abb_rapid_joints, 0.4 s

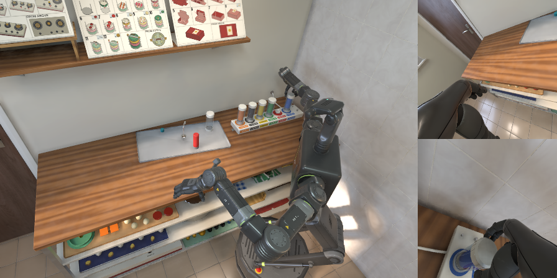R joints 96 90 -87 42 48 -104 100, 139 -848 1014, 0 0 -100, -91 -43 0, 60, tips 14 7 124, 24 82 125, 6 83 126, -10 43 56, -22 42 51. L joints 118 66 -100 103 81 -71 38, 510 338 1110, 0 0 -100, -100 0 0, 96, tips 15 12 123, 21 -106 124, 4 -106 125, -13 -107 122, -28 -104 102. Torso joints 304. Base. Camera 267 958 2064, 20 -71 -68, -95 -31 4
T_ROB_R: MoveAbsJ [96.0,89.6,-86.7,41.5,48.0,-103.8,100.3], vmax, fine, tool0;
T_ROB_R: g_MoveTo 60.2;
T_ROB_R: Set_thumb [13.6,7.2,124.4];
T_ROB_R: Set_index [24.0,82.2,125.5];
T_ROB_R: Set_middle [5.7,82.5,125.6];
T_ROB_R: Set_ring [-9.8,43.1,56.1];
T_ROB_R: Set_little [-22.1,41.7,51.0];
T_ROB_L: MoveAbsJ [117.6,66.3,-100.4,102.6,80.6,-70.9,38.3], vmax, fine, tool0;
T_ROB_L: g_MoveTo 96.0;
T_ROB_L: Set_thumb [15.1,12.0,123.1];
T_ROB_L: Set_index [21.1,-105.7,124.2];
T_ROB_L: Set_middle [4.0,-106.2,125.3];
T_ROB_L: Set_ring [-12.5,-106.9,121.5];
T_ROB_L: Set_little [-28.1,-104.4,102.2];
Set_torso [303.6];
Set_base [0.0,0.0,0.0];

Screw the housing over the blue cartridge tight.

T_ROB_R: MoveAbsJ [99.3,108.2,-87.9,69.8,50.1,-84.9,69.9], vmax, fine, tool0;
T_ROB_R: g_MoveTo 63.1;
T_ROB_R: Set_thumb [14.7,7.4,124.3];
T_ROB_R: Set_index [23.9,85.6,125.5];
T_ROB_R: Set_middle [6.0,86.0,125.6];
T_ROB_R: Set_ring [-9.7,41.1,63.7];
T_ROB_R: Set_little [-21.2,39.8,57.3];
T_ROB_L: MoveAbsJ [117.7,66.3,-100.4,102.6,80.7,-71.0,38.2], vmax, fine, tool0;
Set_torso [302.7];
Set_base [-0.1,-0.1,0.0];
